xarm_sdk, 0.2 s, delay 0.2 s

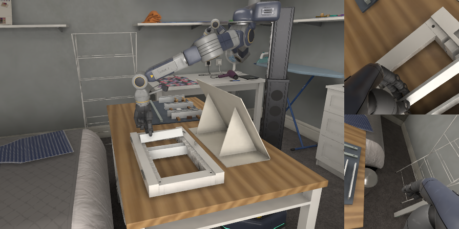R 399 -380 328, 0 0 -100, 100 0 0, 96, tips 15 -12 123, 21 106 124, 4 106 125, -13 107 122, -28 104 102. L 424 553 70, -33 45 -83, -42 71 56, 1, tips 15 -39 125, 24 -56 125, 7 -55 125, -10 -43 56, -22 -42 51. Base. Camera 32 1495 490, 28 -91 -31, -96 -29 -2
right.set_servo_cartesian([398.5, -379.9, 327.5, 179.8, 0.0, 90.0])
right.set_gripper_position(850)
right.move_thumb(14.9, -12.1, 123.1)
right.move_index(21.1, 105.7, 124.2)
right.move_middle(4.0, 106.3, 125.3)
right.move_ring(-12.5, 106.7, 121.6)
right.move_little(-28.1, 104.4, 102.2)
left.set_servo_cartesian([424.3, 553.4, 69.9, 146.0, -2.4, -147.7])
left.set_gripper_position(12)
left.move_thumb(14.7, -39.1, 124.7)
left.move_index(24.3, -55.8, 125.3)
left.move_middle(6.7, -55.1, 125.4)
left.move_ring(-9.8, -42.9, 55.7)
left.move_little(-21.8, -41.8, 51.0)
base.move(0.0, 0.0, 0.0)

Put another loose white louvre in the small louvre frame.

right.set_servo_cartesian([398.4, -379.9, 327.5, 179.8, 0.0, 90.0])
left.set_servo_cartesian([422.0, 554.3, 63.5, 145.6, -0.9, -148.6])
left.set_gripper_position(0)
left.move_thumb(14.7, -52.0, 120.1)
left.move_index(23.2, -50.7, 123.4)
left.move_middle(6.0, -48.1, 121.9)
left.move_ring(-9.9, -43.1, 55.6)
left.move_little(-21.1, -40.9, 51.8)
base.move(0.1, 0.1, 0.0)
